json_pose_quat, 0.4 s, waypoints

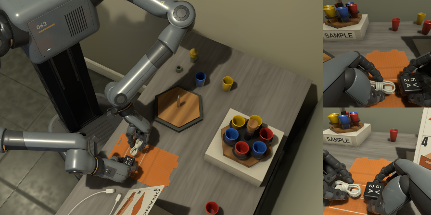R 531 -64 35, -26 54 -80, 94 33 -8, 19, tips 18 22 123, 26 71 125, 6 44 65, -13 42 58. L 498 4 42, 28 -44 -85, -73 -67 11, 9, tips 13 -28 124, 25 -61 126, 6 -45 64, -14 -43 56. Camera 1038 -282 1307, -41 31 -86, 62 78 -2
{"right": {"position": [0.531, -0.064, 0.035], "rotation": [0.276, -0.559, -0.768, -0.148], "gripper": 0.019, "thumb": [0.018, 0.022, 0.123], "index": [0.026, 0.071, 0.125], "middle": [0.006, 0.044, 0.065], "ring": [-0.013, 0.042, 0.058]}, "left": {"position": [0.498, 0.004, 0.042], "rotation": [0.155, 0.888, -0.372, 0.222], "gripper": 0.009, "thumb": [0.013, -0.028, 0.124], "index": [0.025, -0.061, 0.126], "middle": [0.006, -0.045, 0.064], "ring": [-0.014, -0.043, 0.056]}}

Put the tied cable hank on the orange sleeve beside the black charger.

{"right": {"position": [0.532, -0.064, 0.016], "rotation": [0.275, -0.559, -0.768, -0.148], "gripper": 0.004, "thumb": [0.019, 0.028, 0.122], "index": [0.025, 0.064, 0.123], "middle": [0.006, 0.045, 0.065], "ring": [-0.014, 0.042, 0.058]}, "left": {"position": [0.499, 0.004, 0.022], "rotation": [0.156, 0.886, -0.376, 0.222], "gripper": 0.000, "thumb": [0.018, -0.046, 0.119], "index": [0.023, -0.042, 0.119], "ring": [-0.013, -0.042, 0.057]}}
